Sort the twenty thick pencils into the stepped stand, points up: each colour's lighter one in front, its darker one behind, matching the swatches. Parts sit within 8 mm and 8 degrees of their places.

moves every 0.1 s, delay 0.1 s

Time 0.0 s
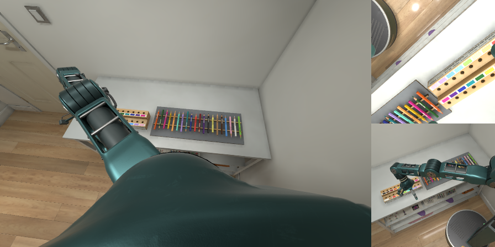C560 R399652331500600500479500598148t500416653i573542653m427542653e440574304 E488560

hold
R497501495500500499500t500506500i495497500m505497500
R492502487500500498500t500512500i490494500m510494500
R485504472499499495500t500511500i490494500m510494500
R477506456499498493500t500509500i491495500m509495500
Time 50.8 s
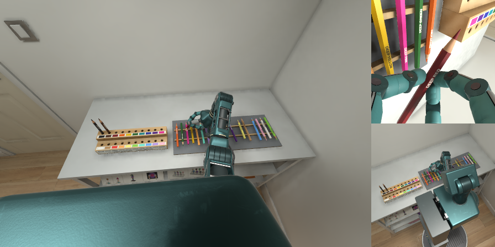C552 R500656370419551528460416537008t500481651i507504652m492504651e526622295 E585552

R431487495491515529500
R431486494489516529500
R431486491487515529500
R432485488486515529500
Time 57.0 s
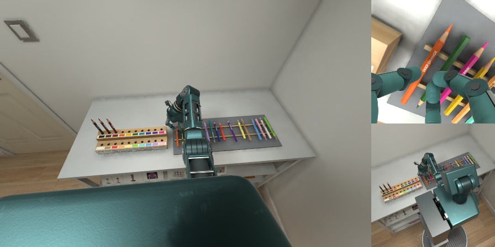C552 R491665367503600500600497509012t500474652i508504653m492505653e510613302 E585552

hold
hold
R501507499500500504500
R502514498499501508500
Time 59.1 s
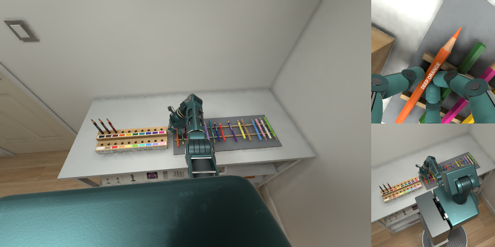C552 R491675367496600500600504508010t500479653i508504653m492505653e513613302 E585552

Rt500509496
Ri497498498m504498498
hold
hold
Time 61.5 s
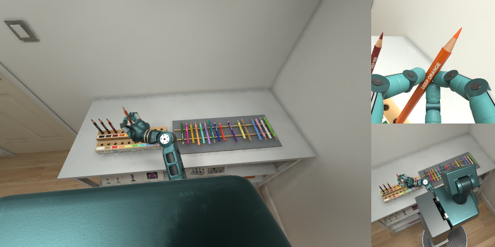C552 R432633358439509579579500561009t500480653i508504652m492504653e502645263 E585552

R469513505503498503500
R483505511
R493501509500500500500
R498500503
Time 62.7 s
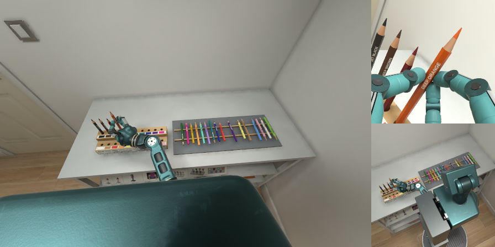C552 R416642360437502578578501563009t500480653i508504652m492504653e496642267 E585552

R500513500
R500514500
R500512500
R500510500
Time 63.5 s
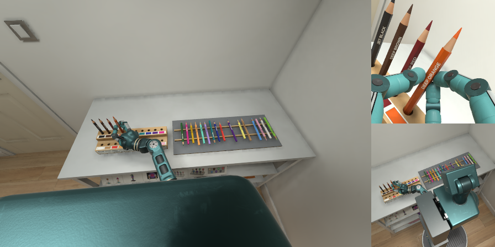C552 R416650360437502578578501563008t500480653i508504652m492504653e496642267 E585552

Rt500488500i499500500m501500500
Rt500486498
Rt500487497i498499500m501499499
Rt500495500i499500500
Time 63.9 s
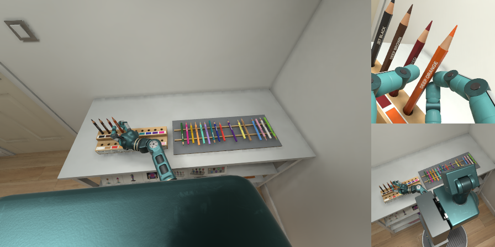C552 R416650360437502578578501563017t500468651i508504653m492504653e496642267 E585552

Rt500504501m501500500
Rt500507502
hold
Rt500504500
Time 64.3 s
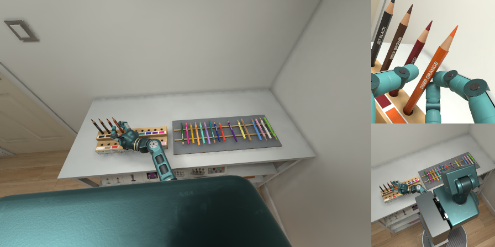C552 R416650360437502578578501563014t500473653i508504653m492504653e496642267 E585552

hold
hold
R506499495
R512498490
R522497489497500499500
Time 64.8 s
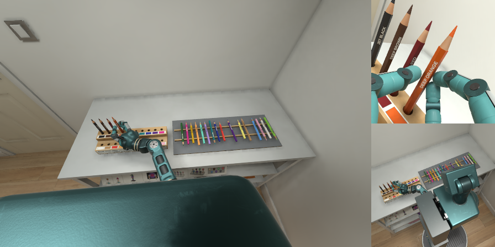C552 R418650358437502578578501563012t500474652i508504653m492504653e498644264 E585552

R532497492493500498500
R544502508485500494500
R554507525477501490500
R561508532473504486500
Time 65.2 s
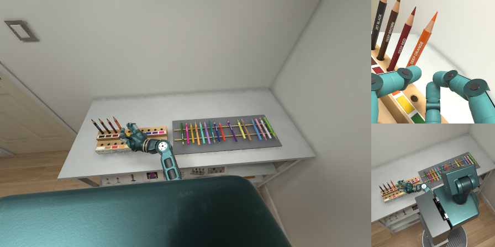C552 R434650359438519576578506563012t500474652i508504653m492504653e505645265 E585552

R563509529470506483500
R565508524469508482500
R566506520468510481500
R566505514468513480500
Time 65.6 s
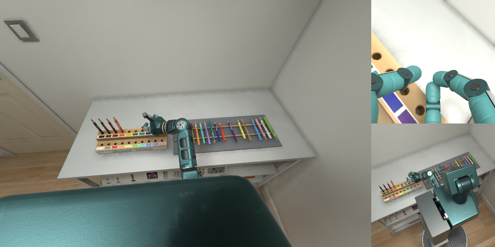C552 R459655369451559565584512553012t500474652i508504653m492504653e509638277 E585552

R564504509469514480500
R563505503470516480500
R562505498471517480500
R559506493474517481500
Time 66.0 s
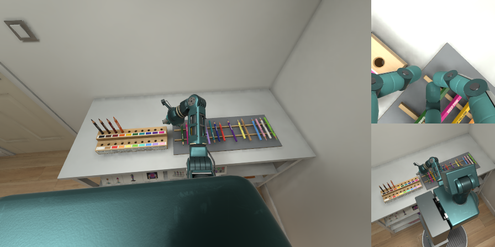C552 R489658372485593535595505530012t500475652i508504653m492504653e514624294 E585552

R551507491478516483500
R533513494486510488500
R515517497494504494500
R505512499
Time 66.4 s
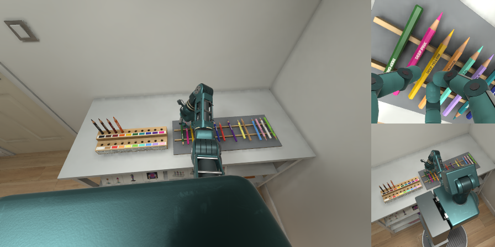C552 R511664368513599502599487509012t500475652i508504653m492504653e518612303 E585552

hold
R500500500500500500500
hold
hold
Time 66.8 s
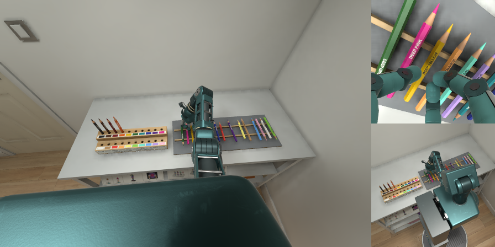C552 R512666368514599501599486508012t500475652i508504653m492504653e518612303 E585552

R501506502
R503512503
R503514502
R502514501
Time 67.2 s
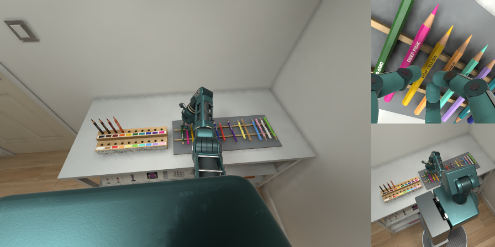C552 R513669369514599501599486508012t500475652i508504653m492504653e519611303 E585552

R502511500
R501508500
R500505500
R500503500
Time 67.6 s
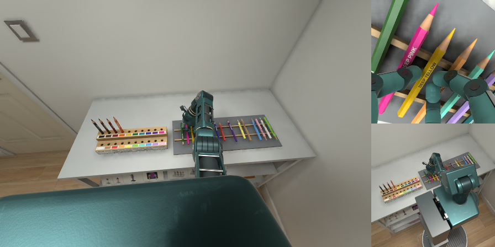C552 R514674369514599501599486508012t500475652i508504653m492504653e519611304 E585552

hold
hold
R500500500
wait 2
Rt500506500
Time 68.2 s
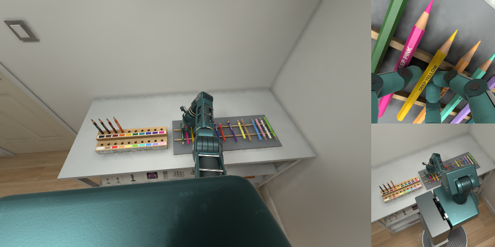C552 R514675369514599501599486508012t500475652i508504653m492504653e519611304 E585552

hold
hold
Rt500504500
Rt500506499i499499499m501500499
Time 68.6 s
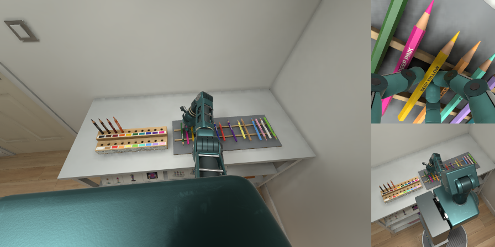C552 R514675369514599501599486508010t500479653i508504653m492504653e519611304 E585552

Rt500507498i498499498m501499498
Rt500507497m502499497
Ri497498497
Rt500505496
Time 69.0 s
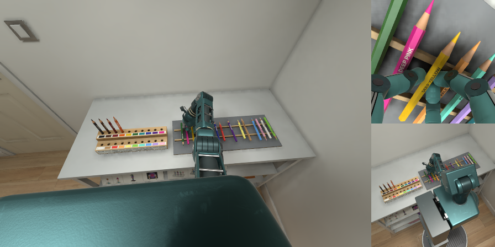C552 R514675369514599501599486508008t500481653i508505652m492505652e519611304 E585552

hold
hold
hold
R499492500
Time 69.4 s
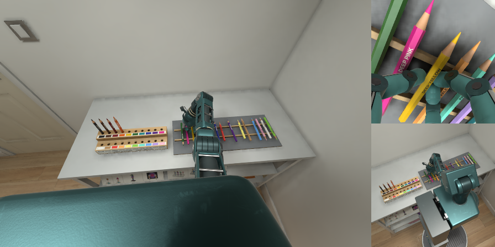C552 R514675369514599501599486508008t500481651i508504651m492504651e519611304 E585552

R497483500501499500500
R492474502503496502500
R484468505507491505500
R471467509514483508500
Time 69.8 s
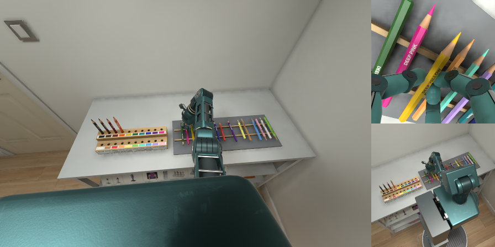C552 R511666370511599506599488512008t500481651i508504651m492505651e518612303 E585552

R460469511520477512500
R455471511524476514500
R453474509526477514500
R450478506527480515500
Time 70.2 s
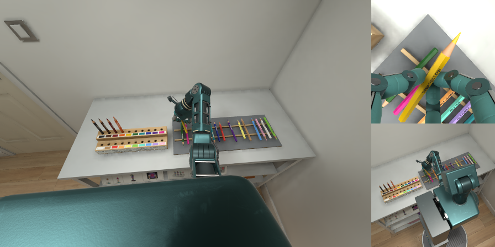C552 R493652375487592537591496542008t500481651i508504651m492505651e515620298 E585552

R447481504529483517500
R445483499530486519500
R443485493530489521500
R442486483529492523500
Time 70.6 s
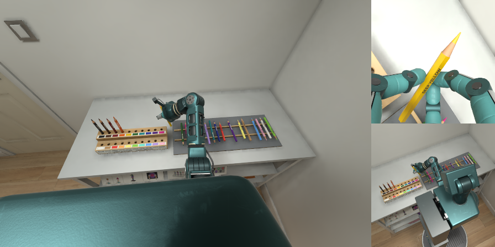C552 R468643377454561565579495561008t500481651i508504651m492505651e511632286 E585552

R442487473526494523500
R444494465522496522500
R446503462519498520500
R452513469513501515500
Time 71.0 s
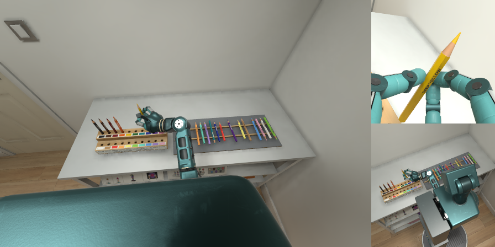C552 R442637364436516575576497565008t500481651i508504651m492505651e505644267 E585552

R460518481508502510500
R472512496504501505500
R483505508
R492500509
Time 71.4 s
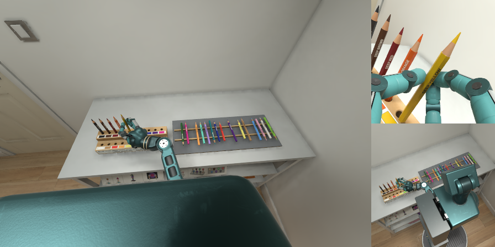C552 R427642359437500577577500563008t500481651i508504651m492505651e501644265 E585552

hold
hold
hold
R499504500
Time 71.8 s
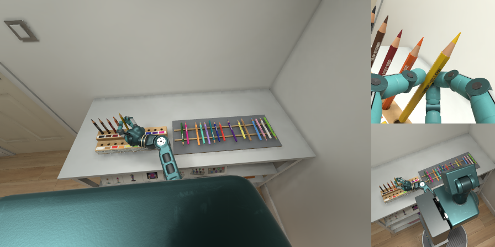C552 R426642360436500577577500564008t500481651i508504651m492505651e500644266 E585552

R498508501
R499508501
R500507500
R500509500
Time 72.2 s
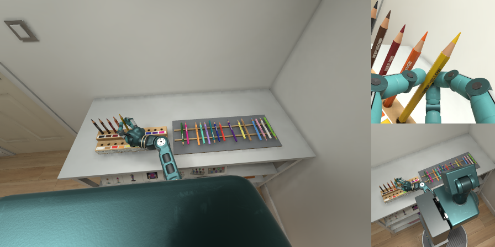C552 R425645360436500577577500564008t500481651i508504651m492505651e500644266 E585552

R500511500
R500512500
R500513500
R500512500
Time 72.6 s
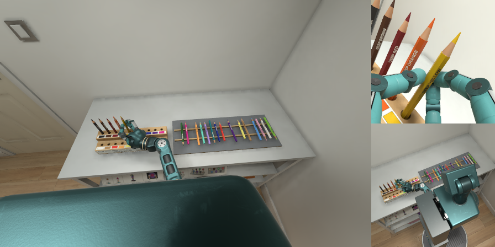C552 R425649361436500577577500564008t500481651i508504651m492505651e500643266 E585552

R500510500
R500506499
hold
hold
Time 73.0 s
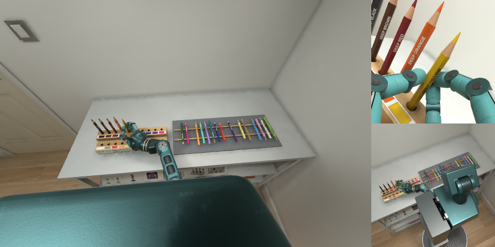C552 R425653360436500577577500564008t500481651i508504651m492505651e500643266 E585552

hold
Rt500493500i499500502m501499502
Rt500490500m503498502
Rt500488500i497498502m505497501
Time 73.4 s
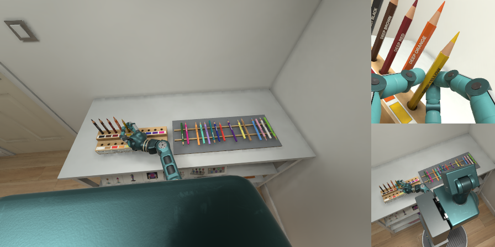C552 R425653360436500577577500564012t500476651i508505653m492504653e500643266 E585552

Rt500496500i499499500m502499500
Rt500502501m500500499
Rt500505501i500500498
hold
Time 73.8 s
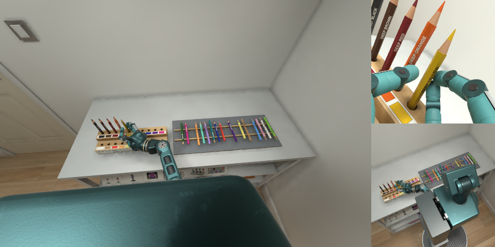C552 R425653360436500577577500564013t500473652i508504654m493504654e500643266 E585552

Rm500500499
hold
hold
R506499495
R513498490
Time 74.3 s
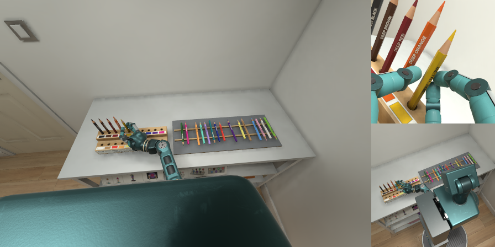C552 R426653359436500577577500564012t500475652i508505653m493504653e500644265 E585552

R520494485505498496500
R525490484511495490500
R527491492518492483500
R527493501523489476500
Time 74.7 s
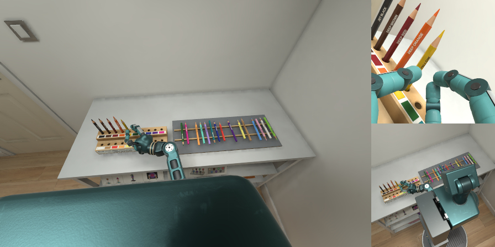C552 R436650354431498572571478567012t500475652i508505653m492504653e506647261 E585552

R528496507524488472500
R529500509523488471500
R530500509522487470500
R531500509521486470500
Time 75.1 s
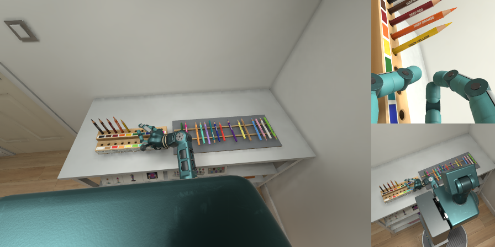C552 R449649356419507559538430561012t500475652i508505653m492504653e510643269 E585552

R531501510520485470500
R531500511518484469500
R533500512516483468500
R534500512515483467500
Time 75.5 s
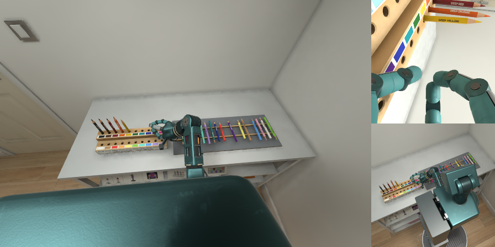C552 R461650360415528545493410543012t500475652i508505653m492504653e512639277 E585552

R534502513513483467500
R533505513511482467500
R532509511508481466500
R530513508505481466500
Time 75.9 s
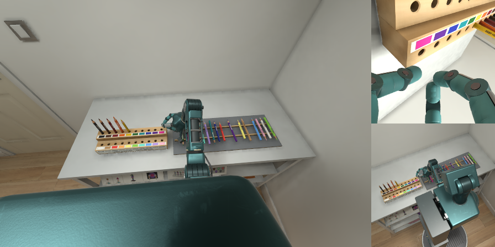C552 R477653365427561532442421517012t500475652i508505653m492504653e512630288 E585552

R529514503500481465500
R528513497495483465500
R525509491490485466500
R521508487488488469500
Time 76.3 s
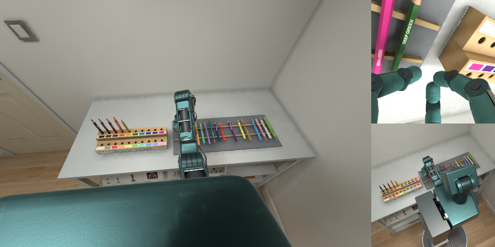C552 R492660364466593510406466497012t500475652i508505653m492504653e505621296 E585552

R512511489491493478500
R504516493495497488500
R500511497
hold
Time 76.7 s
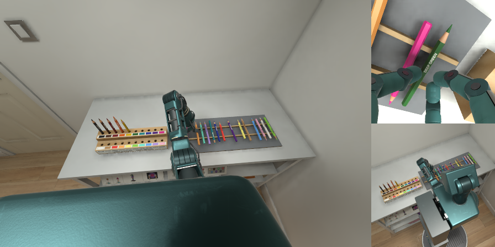C552 R497666360486599499401486492012t500475652i508505653m492504653e500620296 E585552

R499500500500499500500
hold
hold
R497507502
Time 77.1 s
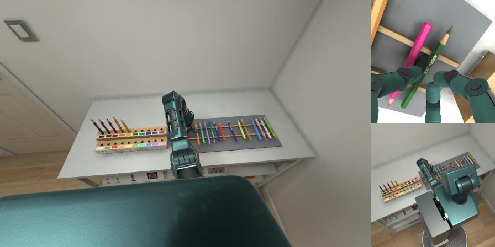C552 R496666360486599499401486492012t500475652i508505653m492504653e500620296 E585552

R495513503500499500500
R496515502
R497514501
R498512499
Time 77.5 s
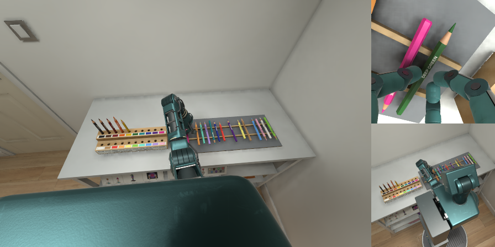C552 R495671361486599498401486491012t500475652i508505653m492504653e500619296 E585552

R499508499
R500505500
R500503500
hold
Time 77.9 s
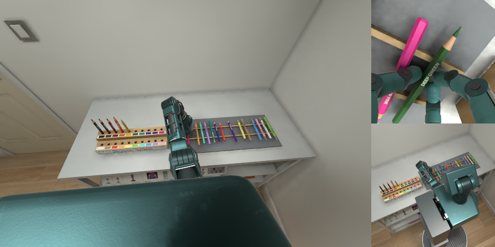C552 R494674361486599499401486491012t500475652i508505653m492504653e499620296 E585552

hold
hold
Rt500505501
hold
hold
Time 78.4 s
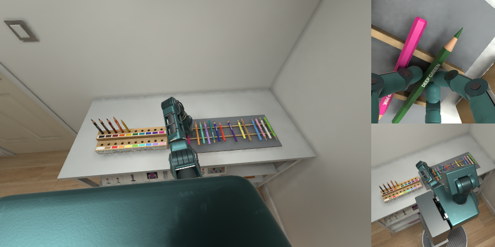C552 R494675361486599499401486491010t500478653i508505653m492504653e499620296 E585552

Rt500504499i499499499
Rt500506498i498499499
Rt500507497i497498499m501499499
Rt500507497
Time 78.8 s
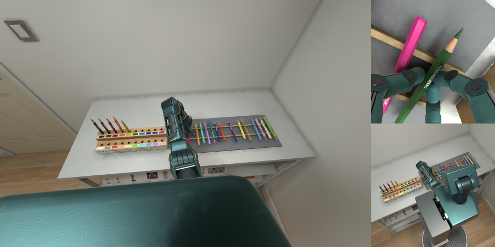C552 R494675361486599499401486491009t500480653i508505653m492505653e499620296 E585552

Ri496498498m502499498
Rt500506497i496497498m503498498
hold
hold
